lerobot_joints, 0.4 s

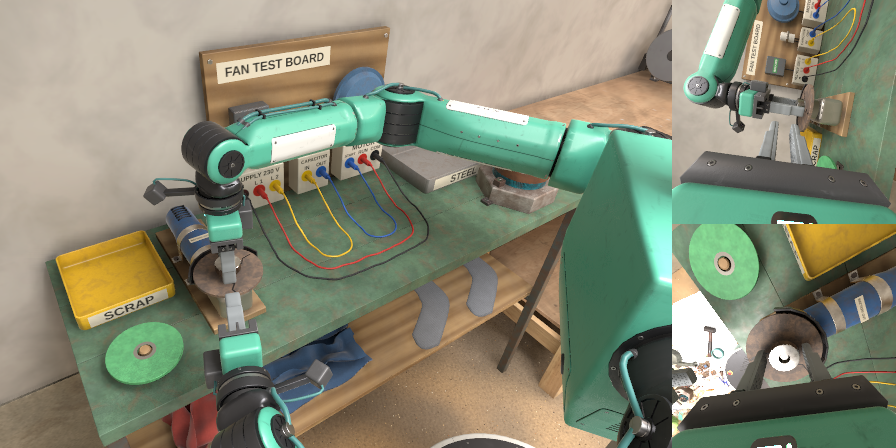R joints 89 7 -83 71 87 -96 -154, 659 39 117, 0 0 -100, 60 -80 0, 52. L joints 14 26 -7 120 -99 46 -126, 584 144 148, 57 -82 0, 0 0 -100, 17. Torso joints 580. Camera 328 533 656, 23 -76 -61, -94 -33 6
{"right_j1.pos": 89.4, "right_j2.pos": 7.5, "right_j3.pos": -83.0, "right_j4.pos": 70.8, "right_j5.pos": 86.9, "right_j6.pos": -95.9, "right_j7.pos": -153.9, "right_grip.pos": 48, "left_j1.pos": 13.6, "left_j2.pos": 26.4, "left_j3.pos": -7.3, "left_j4.pos": 120.0, "left_j5.pos": -98.8, "left_j6.pos": 46.4, "left_j7.pos": -126.2, "left_grip.pos": 16, "t1.pos": 579.5}

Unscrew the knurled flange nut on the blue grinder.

{"right_j1.pos": 88.8, "right_j2.pos": 7.1, "right_j3.pos": -81.9, "right_j4.pos": 70.7, "right_j5.pos": 85.9, "right_j6.pos": -96.9, "right_j7.pos": -126.9, "right_grip.pos": 48, "left_j1.pos": 13.6, "left_j2.pos": 26.4, "left_j3.pos": -7.3, "left_j4.pos": 120.0, "left_j5.pos": -98.8, "left_j6.pos": 46.4, "left_j7.pos": -126.2, "left_grip.pos": 16, "t1.pos": 579.5}
